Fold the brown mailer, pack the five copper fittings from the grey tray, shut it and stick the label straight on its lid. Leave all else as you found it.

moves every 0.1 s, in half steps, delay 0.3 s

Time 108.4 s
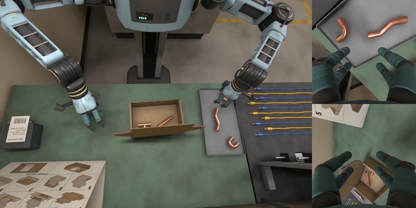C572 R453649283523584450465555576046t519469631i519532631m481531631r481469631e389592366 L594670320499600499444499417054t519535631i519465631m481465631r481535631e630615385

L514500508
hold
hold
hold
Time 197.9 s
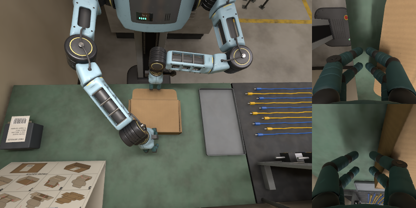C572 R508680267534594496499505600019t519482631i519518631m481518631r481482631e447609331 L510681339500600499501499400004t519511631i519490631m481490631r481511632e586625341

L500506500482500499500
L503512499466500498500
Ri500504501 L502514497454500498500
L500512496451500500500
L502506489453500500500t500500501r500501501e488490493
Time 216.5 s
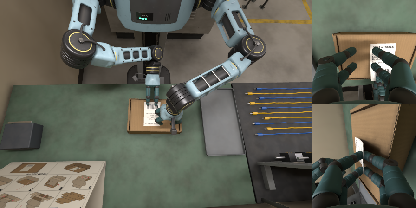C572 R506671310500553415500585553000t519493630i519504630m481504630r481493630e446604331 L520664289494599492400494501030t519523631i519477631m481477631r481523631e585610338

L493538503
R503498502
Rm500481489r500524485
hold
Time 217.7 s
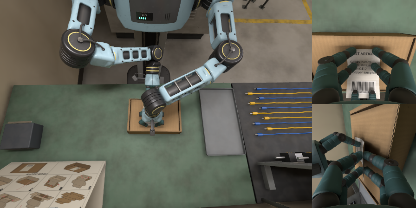C572 R506671310500553415500585553000t519492630i519505631m481505631r481492631e445604331 L506675289500600492400500500030t519523631i519477631m481478631r481523631e570614336

Ri500514499m500509500r500493500 Lr500501501
Ri500509499
hold
Ri500501499 Lm500498502
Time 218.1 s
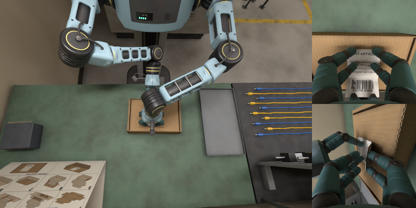C572 R506669309500553415500585553018t519483631i519517631m481515631r481483631e445603331 L506675289500600492400500500030t519523631i519477631m481477631r481522631e570614336

hold
R499498502i500498500m500499500
R499488502503500499500i500497500 Lr500501501
R501478503505500499500i500496501
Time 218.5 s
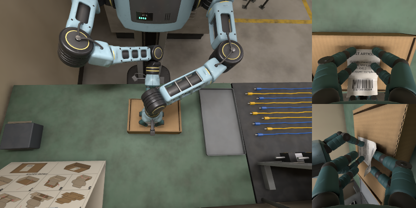C572 R506669309500553415500585553027t519481631i519525630m481520631r481481631e445603331 L506675289500600492400500500030t519523631i519477631m481477631r481523631e570614336

R501472503507500500500i500496501 Lm500497501
R500468504509500501500i500495500
R499466513513500501500i500494499
R493462524519502500500i500494499 L501504503m500497501
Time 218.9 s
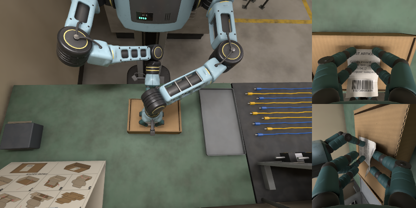C572 R506668309500554416500584554026t519481631i519524631m481519631r481481631e443602331 L506674289500600492400500500030t519523631i519477631m481478631r481523631e570614336

R466460533525502501500 L501484505r500502500
R433462537529502502500i500493498 L502464513
R410464536531502503500e386468534 L499460532m500499500r500501500
R401466531535504505500e379472545 L499472551m500501499r500499499
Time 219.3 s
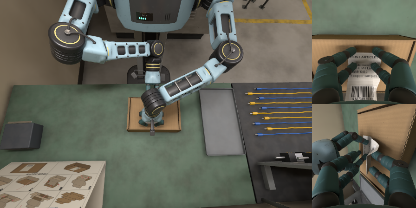C572 R506662310500560420500580560024t519481631i519522632m481519631r481481631e440598331 L506675290500600492400500500030t519523631i519477631m481477631r481523631e570614336

R399466520538506507500i500499499e380474558 L501490564
R400466507541506506500i500501500e380486570 L504502563r500499500
R400466491536502503500e382494583 L503520549m500501500
R399468481529498499500i500502500 L500536531
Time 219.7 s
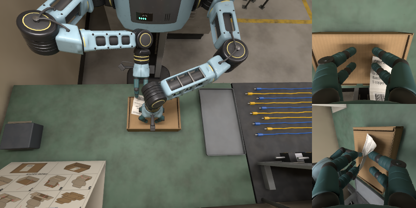C572 R492656317499575433500567575018t519481631i519516631m481519631r481481631e422593337 L506669294500600491400500500030t519523631i519477631m481475632r481524631e573612336

R398468475521498496500i500502500 L500536516
R404470477515498495500i500503500 L500528507
R434478485i500502501
Ri500502501
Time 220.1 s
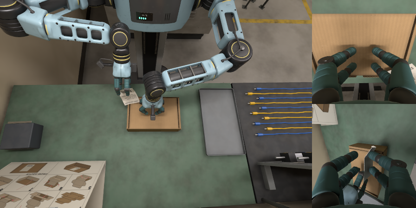C572 R474650316497587451500549587019t519481631i519516630m481519631r481481631e400592351 L506672303500600491400500500030t519523631i519477631m481477631r481523631e577613337

hold
hold
hold
hold
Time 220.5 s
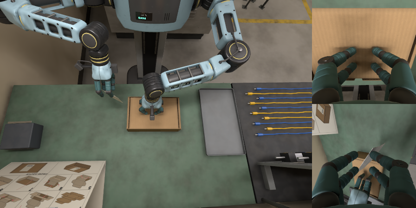C572 R460646314500590457500543590021t519481631i519519631m481519631r481481631e389595364 L506675304500600491400500500030t519523631i519477631m481477631r481523631e577615337

hold
hold
R504500500
hold
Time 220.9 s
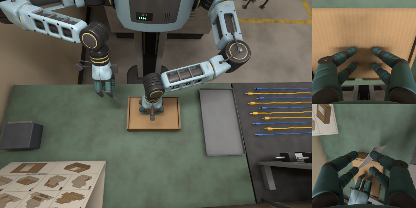C572 R460646313500590457500543590022t519481631i519520631m481519631r481481631e389595364 L506675304500600491400500500030t519523631i519477631m481477631r481523631e577615337

Ri500499500
hold
Lm500499500r500499500
hold
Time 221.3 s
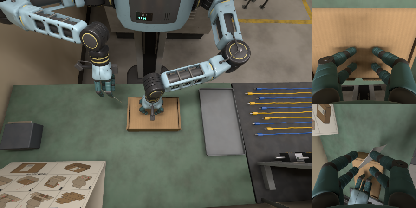C572 R461646313500590457500543590022t519481631i519520631m481519631r481481631e390595364 L506675304500600491400500500030t519523631i519477631m481477631r481523631e577615337

hold
Rt500491500i500510500m500509500r500491500 L511466502t500505500i500495500m500494500r500505500
Ri500512500 L523432500499500502500m500493500r500506500
Ri500513499 L551418493499500506500i500495500m500495500
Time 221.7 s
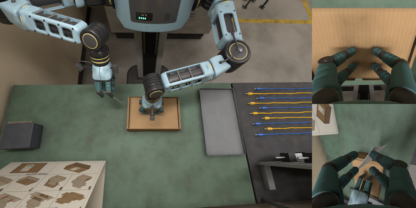C572 R461646313500590457500543590021t519481631i519519631m481519631r481481631e390595364 L506675304500600491400500500030t519523631i519477631m481477631r481523631e577615337

Ri500509499 L576428490499502509500m500498500r500502500
R502498504r500499500 L594438487501502510500
Ri500502500 L602444487501502510500m500501500
Ri500499500 L602446487501500510500
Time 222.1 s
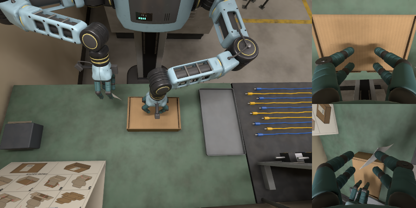C572 R461647313500590457500543590041t519473631i519530631m481527631r481472631e390595364 L511665303498600491400497500039t519528631i519473631m481471631r481528631e581611337

Ri500498500 L603446485500500512500
R501498503i500497500 L603446485500502512500
Ri500497500 L596450488501502510500
Ri500497500 L565466493
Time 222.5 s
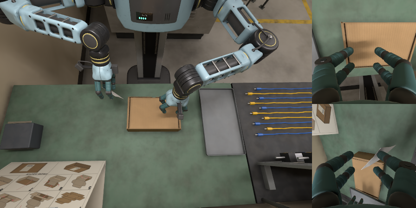C572 R461646313500590457500543590044t519472631i519533631m481528631r481472631e389595364 L529655300491599490400491501040t519528631i519472631m481472631r481528631e597608343

Ri500497500 L532484498501500503500
Ri500497500
hold
Ri500498500 L499498502
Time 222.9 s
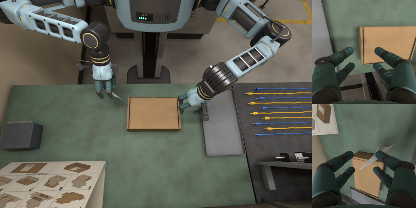C572 R461646313500590457500543590041t519472631i519530631m481528631r481472631e389595364 L543647298484598491401485502040t519528631i519472631m481472631r481528631e609606351

Ri500498501
hold
R515486502500498500500 L499502502t500497499i500505499m500505499r500495499
R539462501497496501500 L494506499t500486496i500521494m500521494r500478494
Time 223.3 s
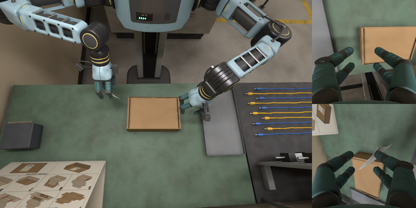C572 R461646313500590457500543590039t519472631i519528631m481528631r481472631e389595364 L544647297484598491401485502040t519528631i519472631m481472631r481528631e610606352

R560452497488488504500i500501500 L490510497498500499500t500496499i500506499m500506499r500494499
R569466491477476507500e542468458 L490512497t500485496i500523492m500523492r500477492
R567484487469466509500 L490512497497498498500t500504503i500493503m500493503r500507503
R562496486468462511500 L489512495t500504502
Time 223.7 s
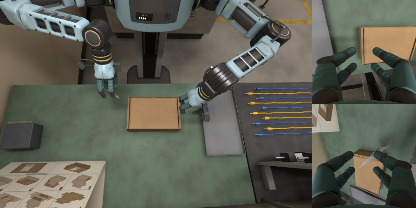C572 R465642313500590456498544590038t519472631i519527632m481528631r481472631e391593361 L543647297485598491401485502023t519521629i519481629m481482629r481518629e609606351

R558502486469462512500i500501499 L486510496r500513504
R558504486471464513500 L486512496497500501500
R559506484469464512500 L489512495496500500500
R560506485469464512500 L490512497
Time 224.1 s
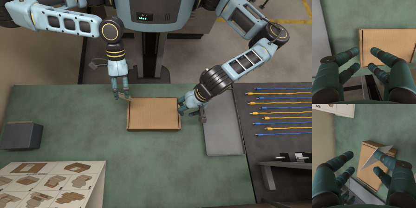C572 R477639310504581442478558578039t519472631i519528632m481528631r481472631e398589354 L541650296486598489401486501024t519521631i519481630m481481630r481518630e608607350

R563510485463464510500e538502469 L488510497
R569518486455466508500 L488510497498498499500
R580530488449472504500 L488512497497498498500
R587542492449480499500 L489512495
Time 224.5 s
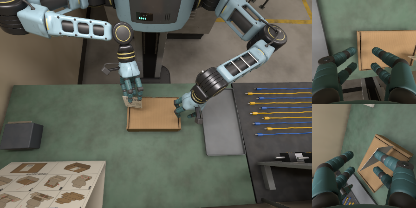C572 R488640306512570429457568560040t519472631i519528631m481528631r481472631e405588348 L539652295486598488401486501030t519523631i519477631m481477631r481523631e606608349

R577538497460488497500 L490510497
R546524502477492495500
hold
Ri500500501
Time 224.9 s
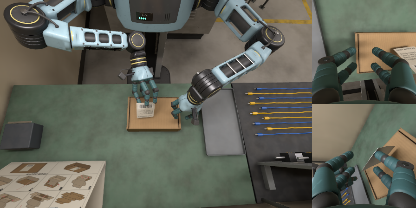C572 R502645303523547415448580530040t519472631i519528631m481528631r481472631e417592339 L537654294487598486401487500030t519523631i519477631m481477631r481523631e604608348

hold
hold
Ri500499500
hold
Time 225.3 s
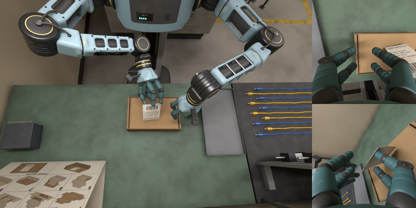C572 R506647303525541412448582524040t519472631i519529631m481528631r481472631e423596336 L536655293487598486401487501030t519523631i519477631m481477631r481523631e604608347

R499500502 L501500503
hold
L501498503
L501498503
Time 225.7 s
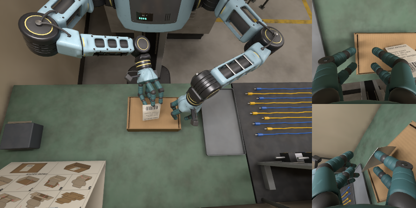C572 R506647303526541412448582524039t519472631i519528631m481528631r481472631e423596336 L536655293487598486401487500030t519523631i519477631m481477631r481523631e604609347

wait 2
R499502497498508496500e515498495
R500504493497514493500
R500506488495518492500e531502488
R502506489495518492500e535502489
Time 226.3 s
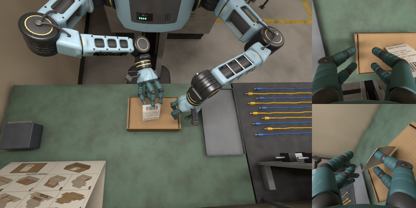C572 R506647303526541412448582524039t519472631i519528631m481528631r481472631e423596336 L537655293487598486401487500030t519523631i519477631m481477631r481523631e604609347

R501508487494518491500e537504490
R500508488494518491500e530506490
hold
Ri500500499
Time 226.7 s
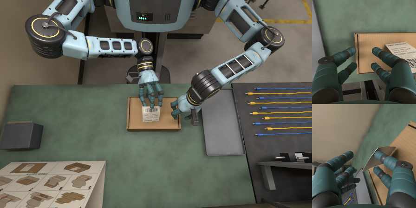C572 R506648301519538409454585526039t519472631i519528631m481528631r481472631e428596334 L537655293487598486401487500030t519523631i519477631m481477631r481523631e604608347

hold
hold
hold
hold
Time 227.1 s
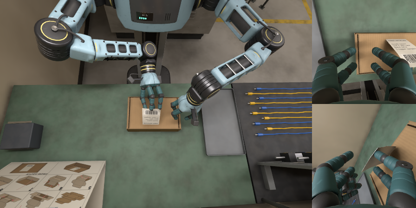C572 R506649299513535407460587527039t519472631i519528631m481528631r481472631e432597333 L537655293487598486401487500030t519523631i519477631m481477631r481523631e604608347

R501498503
Ri500500501
hold
hold
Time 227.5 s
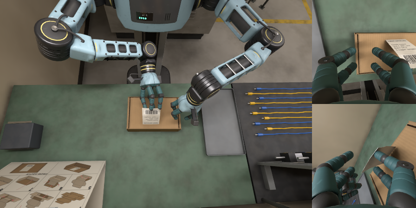C572 R506649299513535407460587527039t519472631i519528630m481528631r481472631e432597333 L537655293487598486401487500030t519523631i519477631m481477631r481523631e604608347

hold
R498508511e512500500
R499516518498500499500e520494498
R498520527497500501500e530492497
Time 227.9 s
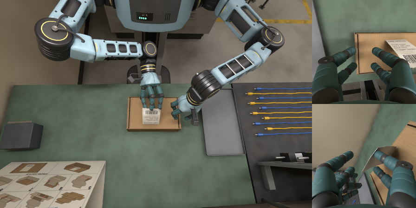C572 R506649299513535407460587527039t519472631i519528631m481528631r481472631e432597333 L537655293487598486401487500030t519523631i519477631m481477631r481523631e604608347

R498520529497502501500e535490496
R497520531497500501500e533490496
R498520529496500500500e533496496
R498522527e534498497
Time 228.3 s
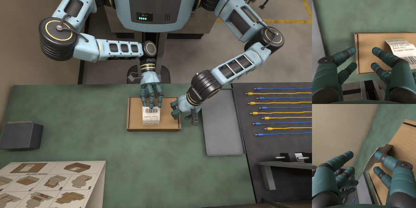C572 R506652302513534407460588526039t519472631i519528631m481528631r481472631e435596332 L537655293487598486401487500030t519523631i519477631m481477631r481523631e604609347

R498526527e534500497
R499526525e532502498
R500528523e533506499
R499530521e533508499
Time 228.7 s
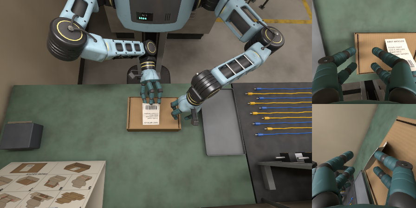C572 R506656307513532406460588524039t519472631i519528631m481528631r481472631e441595332 L537655293487598486401487500030t519523631i519477631m481477631r481523631e604608347

R497530520e531512500
R499532518i500500499e531512500
R500528516e528512501
R498520511
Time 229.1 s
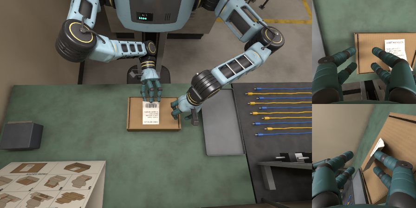C572 R506661311513532406460588524039t519472631i519528631m481528631r481472631e448596331 L537655293487598486401487500030t519523631i519477631m481477631r481523631e604608347

hold
R498502503
hold
Ri500501501
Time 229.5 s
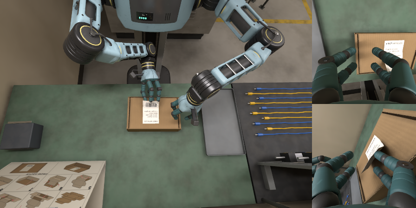C572 R506666313513532406460588524039t519472631i519528630m481528631r481472631e453598331 L537655293487598486401487500030t519523631i519477631m481477631r481523631e604608347

hold
L495500501
R499500502503500499500e497494501 L471510498505500496500
R497500501507500500500e502482504 L445522494509500494500
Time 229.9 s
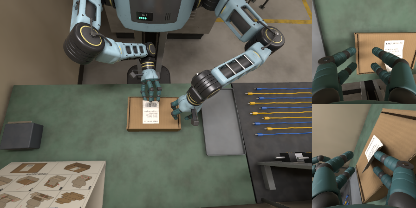C572 R506666313513532406460588524039t519472631i519528631m481528631r481472631e453598331 L537655293487598486401487500030t519523631i519477631m481477631r481523631e604608347

R498500499510500499500e498476503 L428530491512498491500
R498498499510500499500e500474504 L421534492511498490500
R498500499510500499500 L420534496508498491500
R497500501510500499500 L422534502505500491500
